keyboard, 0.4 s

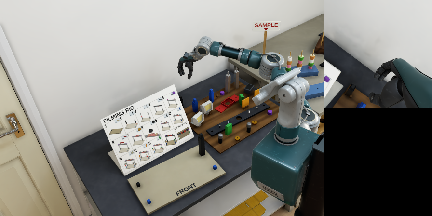R 9 1057 1524, -11 99 -9, -64 0 77, 36, tips 15 21 124, 23 72 125, 6 73 125, -10 40 66, -21 39 60. Base. Camera 2085, -7 64 77, 99 11 0

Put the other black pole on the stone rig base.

> f33
